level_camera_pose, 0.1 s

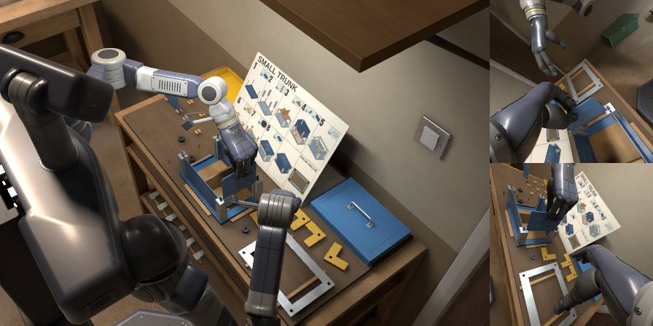R 74 1005 670, 0 100 0, 24 0 97, 96, tips 15 -12 123, 21 106 124, 4 106 125, -13 107 122, -28 104 102. L -18 1025 847, 6 100 -4, -58 6 81, 0, tips 15 -41 125, 24 -55 126, 7 -54 125, -10 -42 59, -22 -41 53. Base. Camera 1222, 0 76 65, 100 0 0
R518751418500600500524500597096t500500500i500500500m500500500r500500500l500500500 L495756462506600496442506581000t500500500i500500500m500500500r500500500l500500500 B500500500

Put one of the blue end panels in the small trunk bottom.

L495757462t501494498i499504498m499503499r500500499
